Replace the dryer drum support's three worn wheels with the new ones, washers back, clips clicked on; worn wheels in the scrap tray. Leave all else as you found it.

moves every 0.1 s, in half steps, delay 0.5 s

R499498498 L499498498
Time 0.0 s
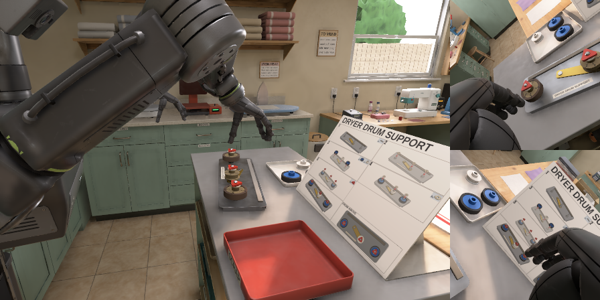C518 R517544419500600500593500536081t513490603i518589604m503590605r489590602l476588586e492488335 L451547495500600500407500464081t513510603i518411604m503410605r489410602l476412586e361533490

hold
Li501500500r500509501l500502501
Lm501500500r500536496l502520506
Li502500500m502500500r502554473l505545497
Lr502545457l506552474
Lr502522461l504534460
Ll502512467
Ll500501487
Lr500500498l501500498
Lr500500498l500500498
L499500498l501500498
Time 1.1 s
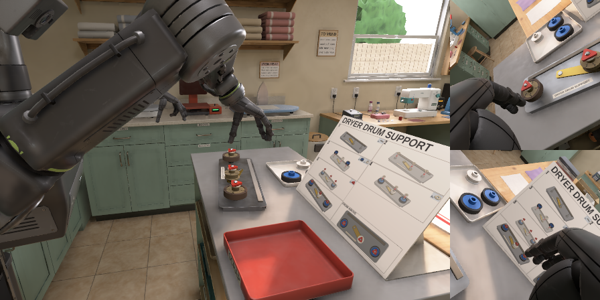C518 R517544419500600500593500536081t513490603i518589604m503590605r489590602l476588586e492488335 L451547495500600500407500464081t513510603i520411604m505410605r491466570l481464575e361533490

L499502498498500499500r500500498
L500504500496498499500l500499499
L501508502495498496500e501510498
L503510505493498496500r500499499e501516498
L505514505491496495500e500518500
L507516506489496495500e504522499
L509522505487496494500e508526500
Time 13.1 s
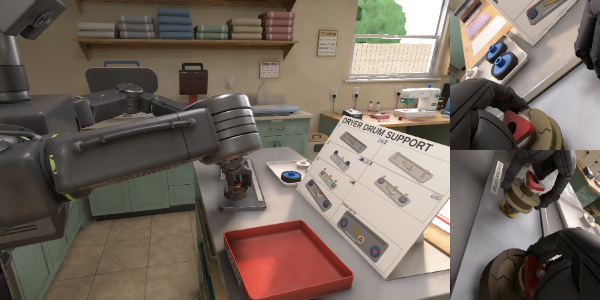C518 R509594440501600500541499591066t512502605i519581605m503581605r489576602l477577591e501521349 L508590474500600500401500490048t512490605i520430605m505430605r492465547l482465543e415527493

R499506498 L502518501t504466490i498518497m500519495
R498500499 L502526501t503467491m500518495
R500496500 L500528500t502468492i497517498
R498490499 L498526499m499517496
R498486499 L499520498t503461488i497519497m499519495
R498480499 L498520499t504454483i497523495m499523493
R500478500t505554484r501494500 Lt505447475i498528493m499527490
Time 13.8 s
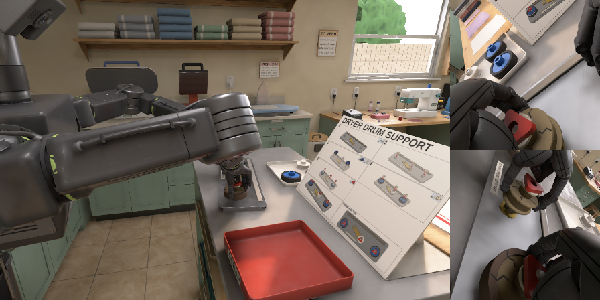C518 R509593440500600500541500591066t512502605i519581605m503581605r489577602l477577591e501521348 L508592474500600500401500490048t514491605i521430605m506431605r491464547l482465542e415528493

R500476500 Lt505446475i498528493m500527490
Lt505446474i498528493
Rr501496500 Lt505447475
Lt504450478i497526494m499525491
Lt504454483i497522495m498523493
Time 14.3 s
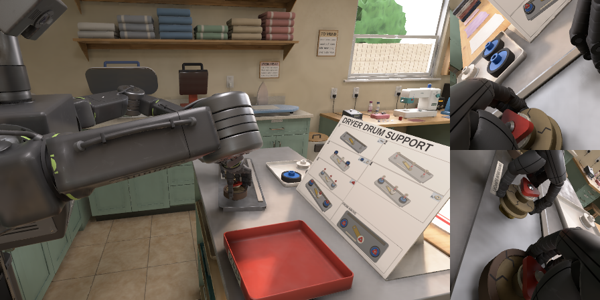C518 R509591439500600500541500591067t512503605i519582605m503581605r489577602l477577591e501520348 L508594474501600500401501490047t514491604i520431605m504432605r491464547l482465542e415529493

R500500500 Lt503459487i497520497m498520495
Lt503462489i497518497m499518495
Lt503465491i497516498m500517496
R501502502 Lt502466491i498516498
Lt503463490i498517498m500518496
Lt504455485i498522496m500522494
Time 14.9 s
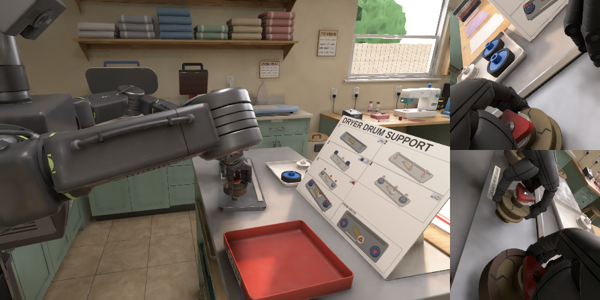C518 R509590439501600500541500591067t512503605i519582605m503581605r489576602l477577591e501519348 L508594474501600500401501490047t513491604i521431605m505432605r491464547l482465542e415529493

Lt505449479i497526494m499525492
Lt506447476i497527493m499527490
hold
Lt506448477m500526491
Lt506449478i497525494
R501504502 L498514501t505453482i497523495m501523493
R501512502 L498506501t504456484i498521496m501522494
R501516504 L498500501t504458486i498520496m501520494
R501518504 L498496501t504459488i498519497m500520495
R499516504 L498496501t503461488m500519495
Rm500484499r501498500 Lt503461489i498518497
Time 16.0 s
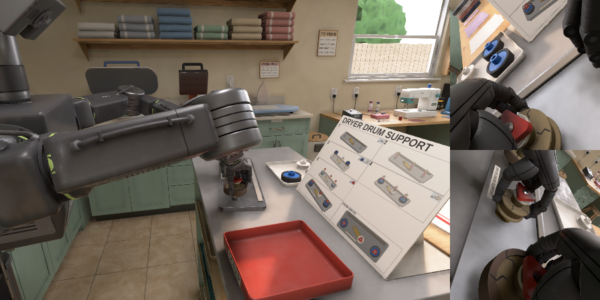C518 R509590439500600500541500591067t512502605i519582605m503581605r489576602l477577591e501519348 L508594474501600500401501490047t513491604i520432605m504432605r491464547l482465542e416529493

R499506502t502530497i499484501m500492500r500499500l500501500 Lt501479497i499510499m500510498
Rt500501500i500500501m500500501r499500500l500501500 Lt500501500i500501500m500501500
Rt500499500i500501500m500501500r500501500 Li500499500m500499500
Rt500499500i500502500m500502500r500502500l500501499 L498498499t500501500i500498500m500498500
Rt500500501i500502500m500503500r501503500l500502499 Lt499501500i500498500m500498500
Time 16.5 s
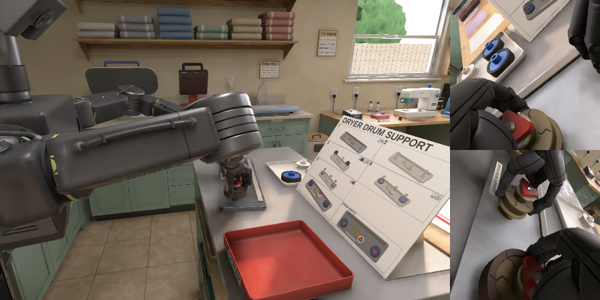C518 R510593440500600500541500591067t512502605i519581605m503581605r489576602l477577591e501521349 L508593474500600500401500490048t513491604i520431605m505431605r491464547l482465542e415529493

Rt500501501i500503500m500503500r500504500l500504499 Lt499501500i500498500m500497500
Rt500500501i500502500m500503500l499505498 Lt499508499i499492500m500492500r500502502l500501503
Rt501501500 Lt500506500i499491500r500501502
Rr500501500l500502499 Lt500503500i499494500m500496500r500502505l500502505
Rt501503500m500501500 Lt500499500i499500500m501500500r500500504l500501503
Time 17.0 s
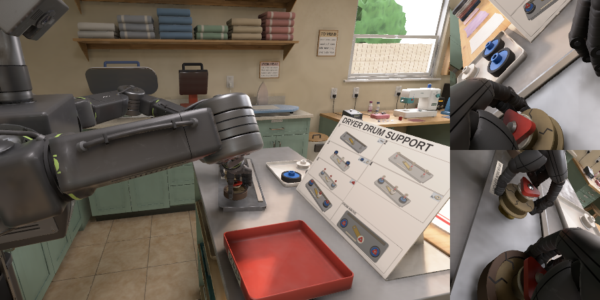C518 R510593440500600500541500591074t512496604i519584606m503583605r489578602l477577591e501521349 L508593475500600500401500490053t513495604i521428605m505429605r491464547l482465542e415529493

R499488498t501503501 L499488498i500503500r500500503
R499466498t501504501 L499470498t500498500i500503500r500500502l501500501
R499440498t500501500i498496500m500495500r500494500l500499501 L499446498t500506500i500495500m500494500l501500501
R499418498t500499500i498491500m500489500r500488500l500494503 L499424498t500511499i500492500m500488500r500500502l501500501e496468499
R490414476500502500500i499490500m500489500r500488500l500492503 L497418481500504500500t500511499i500491500m500488500l500500501
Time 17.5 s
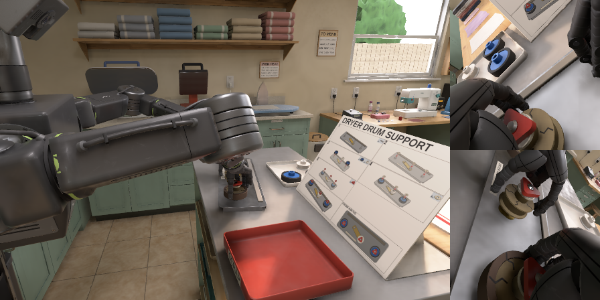C518 R510593440500600500541500591077t513496605i519586605m503586605r489581602l476582589e501521349 L508593475500600500401500490066t513500604i520420605m505422605r491466552l481467547e415529493

R477428442500504500500i500490500m500489500r500488500l500489502 L493426450500510500500i500493499l500500502
R463448404500506500500t500499500i500490500m500488500r500488500l500489501 L487444413500518500500
R452468376500506500500t500499500i500490500m500488500r500495500l500489500 L483464385500522500500r500501501
R448482361499508502500i500491500m500488500r500495500l500495500 L481480368502526501500
R444490353499508502500t500499500i500493500m500494500l500496500e503468380 L479488361500526500500e538484482
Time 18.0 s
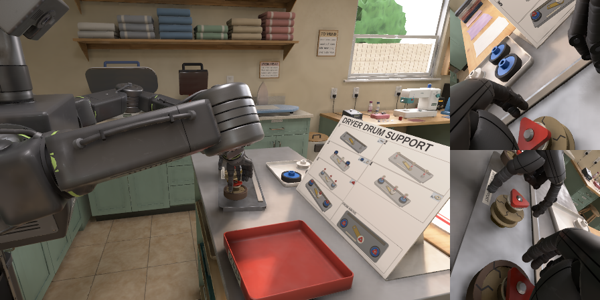C518 R510583440501600500541500591069t513496605i517577606m503577605r489571602l476577591e501515347 L508584474500600500401500490081t513508604i520414605m506413606r491466554l482467549e413525493

R443494355499508502500i500494500m500496500l500497500 L480492357500526500500
R443494357499508502500t500506501i500496499m500498499 L478494357499526502500
R449496373t500526502i500488497m500494498 L478494359499526502500
R458496397498506501500t500503500i500499500m500499500 L478496363499524502500
R470498429t500502499 L482496381498522499500
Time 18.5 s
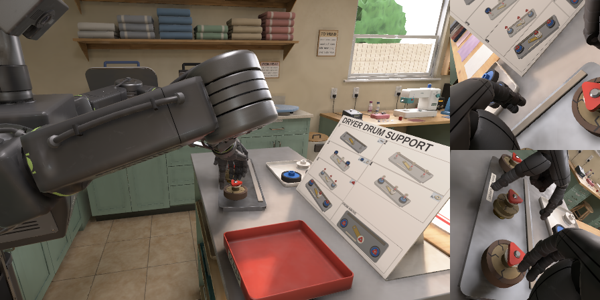C518 R502576419501600500545499589055t513494605i518563606m503561606r489561602l476564592e502506327 L505577455500600500400500503081t513511603i520411604m506410605r491466556l482467550e417522492

R482500460t500498498 L485496406498518499500e547490472
Rt500504498 L489496437
Rt500507499 L493498465
R497500497t500510500 L495500482500504500500
Rt500508499i500497499m500499499
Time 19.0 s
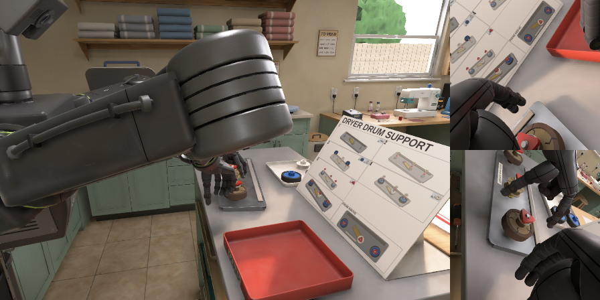C518 R493575397501600501549499587041t513504606i518557605m503558605r489560602l476561592e500505308 L502576429500600501402500519081t513511603i520411604m506410605r491466556l482467550e427519487

Rt502528494i500486496m500493498
Rt500503500i500501500m500501500 L498498499
Rt500503500i500501500m500501500
Rt499492502i500508502m500504501
hold
